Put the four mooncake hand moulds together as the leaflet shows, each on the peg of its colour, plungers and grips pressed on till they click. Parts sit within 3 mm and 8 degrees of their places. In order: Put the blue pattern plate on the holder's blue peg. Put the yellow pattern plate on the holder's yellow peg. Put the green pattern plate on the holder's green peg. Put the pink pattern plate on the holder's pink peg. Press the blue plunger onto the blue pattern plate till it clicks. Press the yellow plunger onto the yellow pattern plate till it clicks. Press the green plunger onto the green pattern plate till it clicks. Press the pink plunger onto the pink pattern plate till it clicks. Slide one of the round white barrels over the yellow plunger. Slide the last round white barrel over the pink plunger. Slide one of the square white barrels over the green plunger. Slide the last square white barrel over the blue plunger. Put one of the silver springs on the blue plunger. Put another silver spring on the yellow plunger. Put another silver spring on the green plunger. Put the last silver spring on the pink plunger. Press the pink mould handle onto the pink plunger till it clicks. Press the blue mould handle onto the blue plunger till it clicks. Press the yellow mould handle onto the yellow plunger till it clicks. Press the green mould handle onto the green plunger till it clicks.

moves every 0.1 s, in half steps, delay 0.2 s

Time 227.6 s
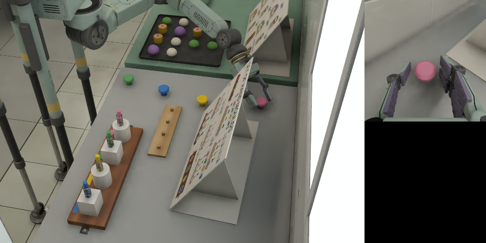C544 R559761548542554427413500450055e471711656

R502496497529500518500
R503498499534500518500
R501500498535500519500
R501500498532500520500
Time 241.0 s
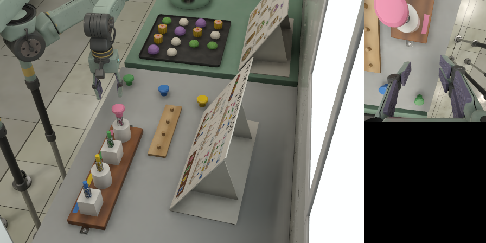C544 R434735533500600500400500504054e433690622

R583510571e466508545
R585510575e462490540
R584510574e469496532
R581510570
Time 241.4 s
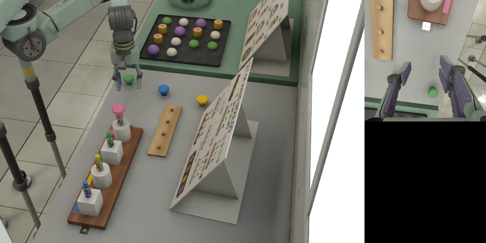C544 R450737547499600500400499504054e426692633

R579512567
R570512561
R548518541
R524522519
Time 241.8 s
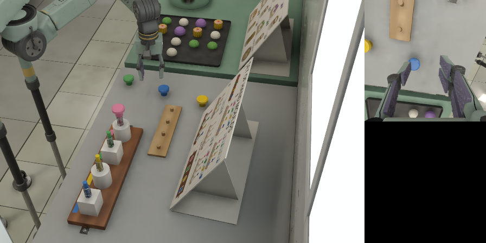C544 R470740564499600499400499504054e421694639

R509516505
hold
R500500500
hold
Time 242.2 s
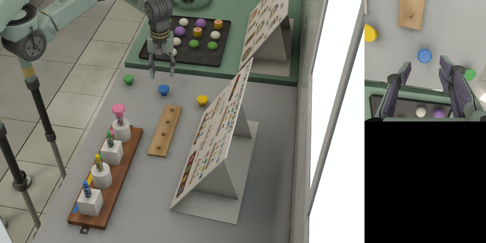C544 R474743568499600500400499504054e421696639

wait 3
R501498498
hold
R500500500
hold
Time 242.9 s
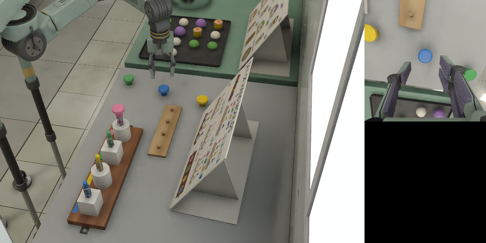C544 R475743568500600500400500504054e421696639

hold
R500524500500502500500
R500550500
R502568501
R502572501
R500560500
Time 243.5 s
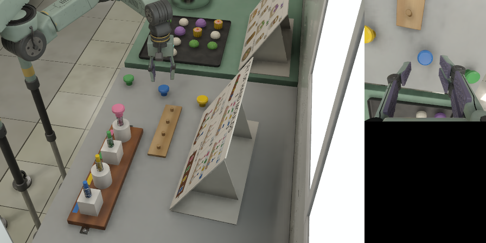C544 R475748568500600500400500505054e421698640

R500542500
R499522502
hold
hold
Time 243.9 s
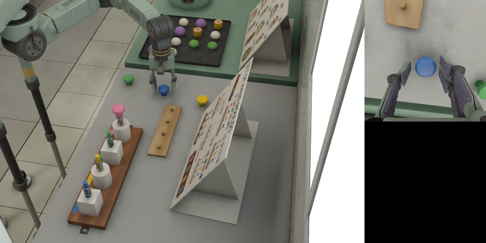C544 R475761568500600500400500505054e421705641

hold
R501500498500500500474
hold
R500500500
hold
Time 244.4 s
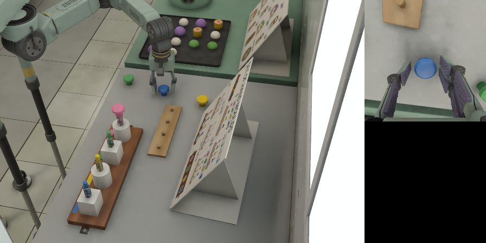C544 R475762568500600500400500505054e421705641

hold
hold
hold
hold
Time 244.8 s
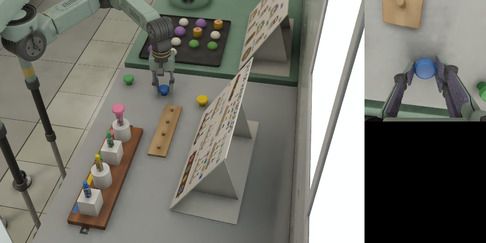C544 R475762568500600500400500505038e421705641

R499486497
R499460495
R497442475
R491438441
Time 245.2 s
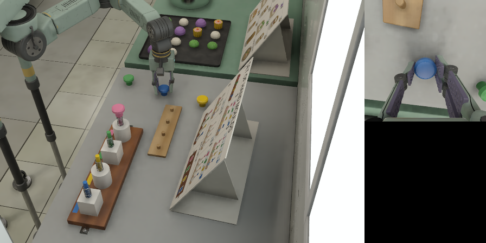C544 R475761568500600500400500505037e421705641

R486448415
R485458402
R485470397
R486474396498500499500
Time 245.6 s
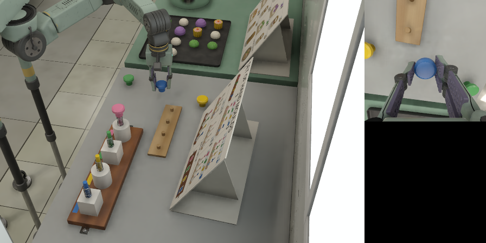C544 R473749557500600500400500505037e426697634

R484476392
R483478396
R479480396
R477480395
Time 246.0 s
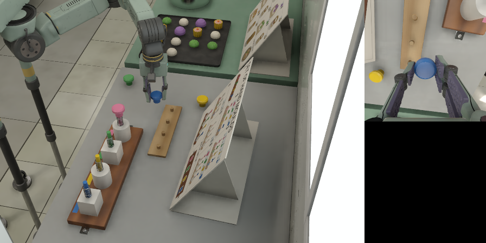C544 R470742534500600500400500505037e436692617

R473478397e526488411
R470478400e521490412
R463478398
R460478401
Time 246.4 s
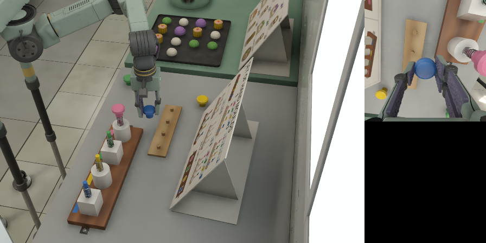C544 R465738512500600500400500505037e443688598

R457478401
R455478405
R453480408
R448480408
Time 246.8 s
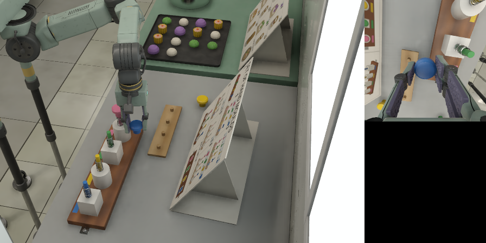C544 R456733490500600500400500505037e445685578

R444478407
R443478409
R441478408
R442480411
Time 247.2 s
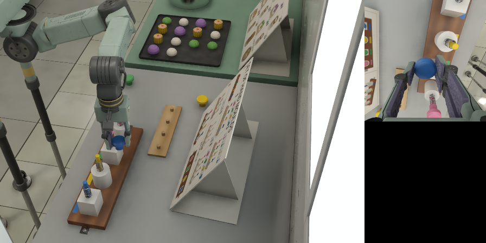C544 R445728470500600500400500505037e442682558

R444480415
R447482421
R458492437
R476508462
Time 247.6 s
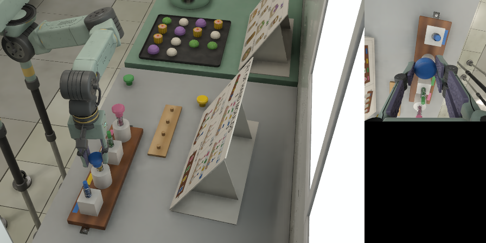C544 R433724450500600500400500505037e435680539

R492516483
hold
hold
hold
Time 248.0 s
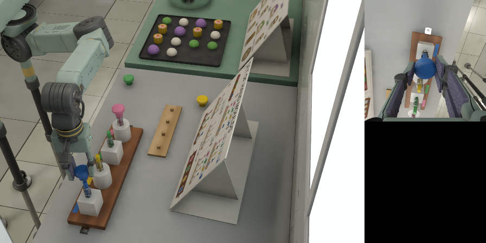C544 R426724441500600500400500505037e429681529

R500510500
R501522498
R503526499502500501500
R502520501
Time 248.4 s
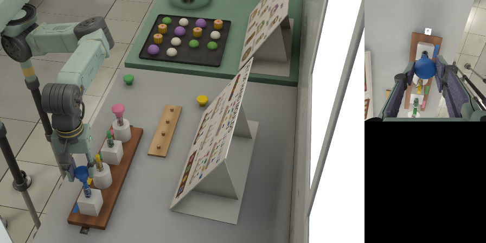C544 R426725441500600500400500505037e430682529

R500520500
R500520500
R500518500
R500518500
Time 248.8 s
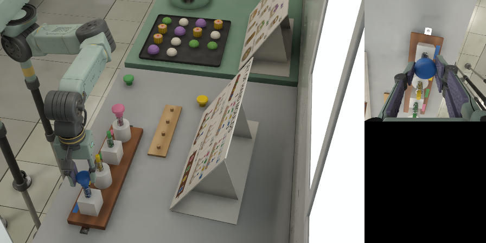C544 R427730440500600500400500505037e431684529

R500518500
R500526500
hold
hold
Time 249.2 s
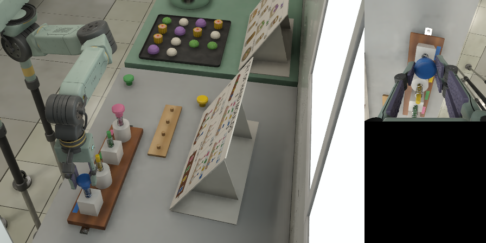C544 R427733440500600500400500505037e431685530

R500516500
R500506500
R500498500
R500492500
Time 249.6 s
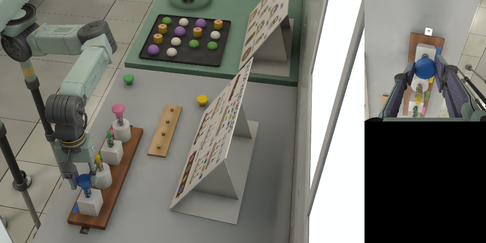C544 R427733440500600500400500505037e432685530

hold
R500494500
hold
hold
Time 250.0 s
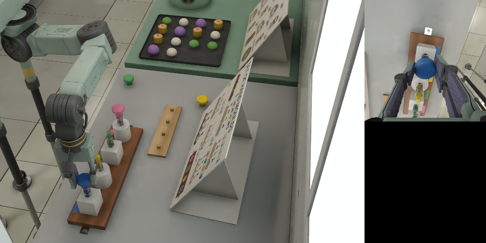C544 R427732440500600500400500505037e431685529

R500504500
R500510500
hold
hold
hold
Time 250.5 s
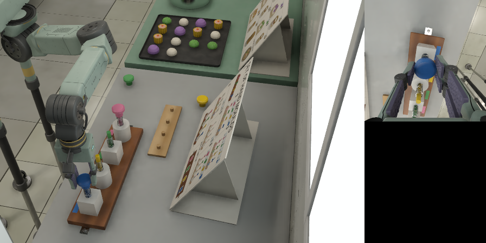C544 R427733440500600500400500505037e431685529

hold
R500502500500500500516
hold
hold
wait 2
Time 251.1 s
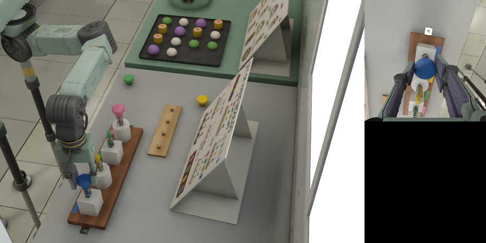C544 R427733440500600500400500505041e431685530

hold
R500496500
R500472500
R502446504
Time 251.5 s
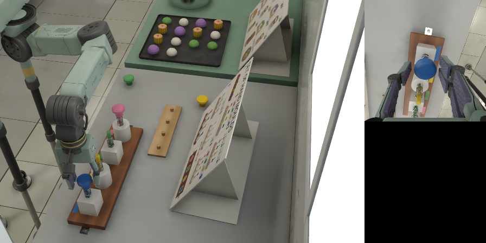C544 R427733440500600500400500505054e431685530

R518434525
R536440552501498498500
R556460574500496500500
R562488582500496500500
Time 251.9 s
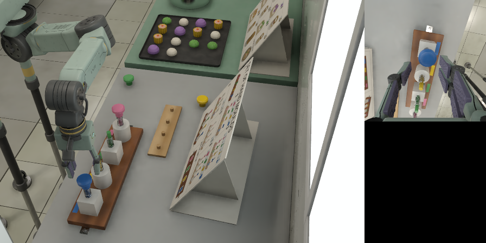C544 R429722444500600500400500505054e430681531

R567508590
R565516589502498501500
R564518588502496501500
R565520589
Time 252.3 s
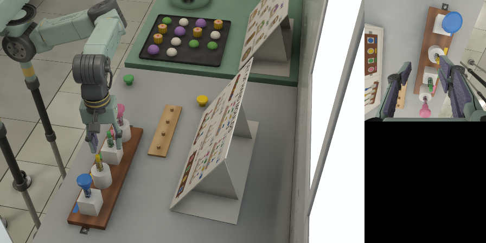C544 R443720462501600500400501503054e437678548

R564520588500496500500
R563520585
R566520587502496501500
R567520590
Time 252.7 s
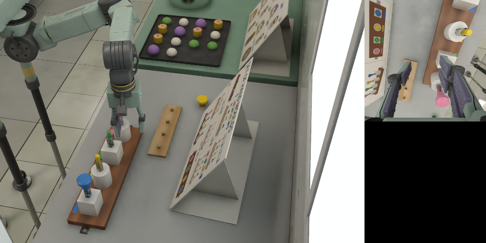C544 R456724481501600499400501500054e443680567

R564520588502498501500
R563520585500496500500
R565520586
R567520590
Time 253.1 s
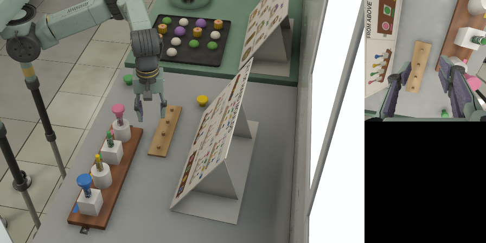C544 R471728500500600500400500498054e444683583

R565520589501498498500
R564520588501496498500
R564520588502496501500
R565520589502496501500
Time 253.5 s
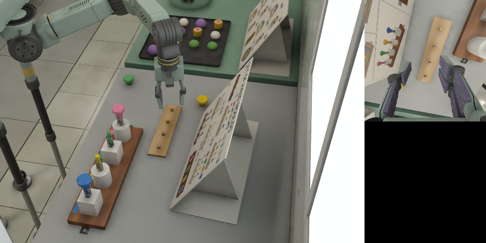C544 R485733519501600500400501496054e443687597

R565520589
R564518588501498498500
R561520581500496500500
R556520574
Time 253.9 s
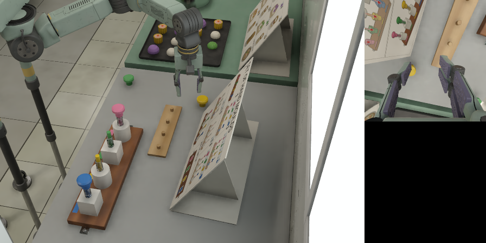C544 R499737539500600500400500494054e441690606

R535522547
R518524525
R506518509
hold
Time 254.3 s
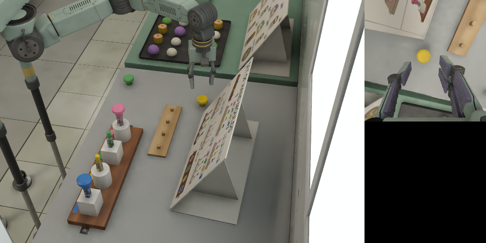C544 R508741552499600500400499492054e440693609

hold
hold
R501524498
R501550498
R500570500
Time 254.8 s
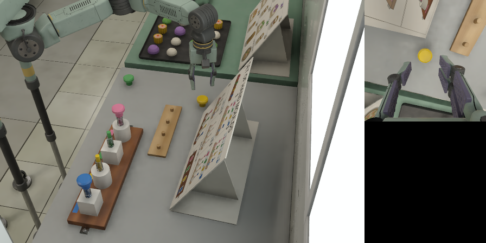C544 R509743552500600500400500492054e440695610

R500572500
R500560500
R500542500
R500522500
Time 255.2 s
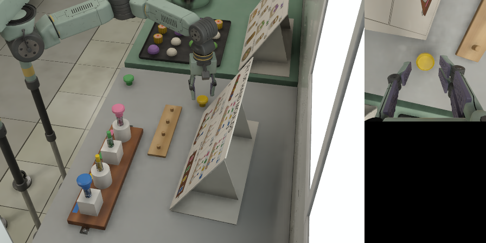C544 R509756552500600500400500492054e441701611

hold
hold
R500498500500498500474
hold
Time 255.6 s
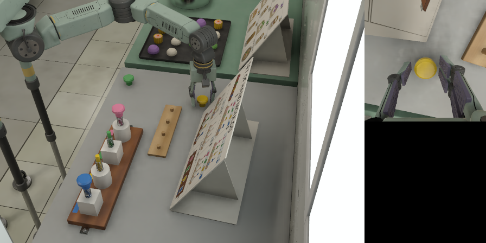C544 R509762552500600500400500492054e441704612

hold
hold
hold
hold
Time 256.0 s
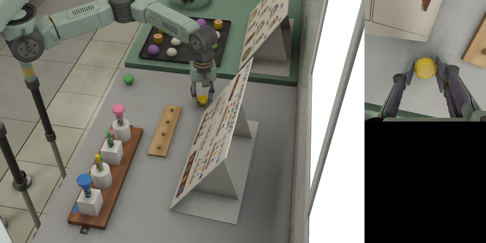C544 R509762552500600500400500491038e441704612

hold
hold
R498496499
R496474495
